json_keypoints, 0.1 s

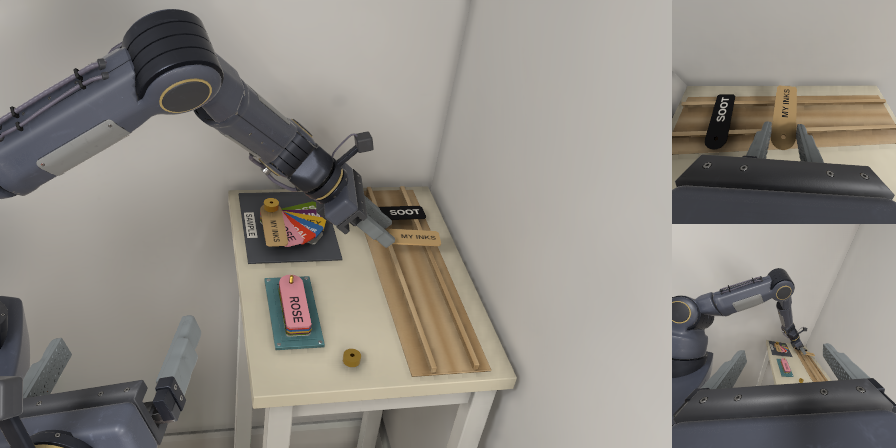R 371 -82 343, 4 100 -7, 92 -1 39, 110. L 619 480 65, 75 9 -66, 12 -99 0, 35. Base. Camera 525 -519 825, 1 80 -61, 99 6 10
{"right": {"points": [365.2, -201.4, 351.3, 310.6, -80.8, 317.9, 430.6, -82.8, 368.0]}, "left": {"points": [529.7, 468.5, 143.4, 622.8, 452.4, 64.4, 616.1, 507.2, 64.7]}, "base": [0.0, 0.0, 0.000]}

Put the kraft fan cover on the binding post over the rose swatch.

{"right": {"points": [365.3, -201.3, 351.3, 310.8, -80.7, 317.9, 430.7, -82.7, 368.1]}, "left": {"points": [515.7, 470.1, 158.6, 605.2, 443.6, 79.6, 606.9, 490.7, 79.8]}}
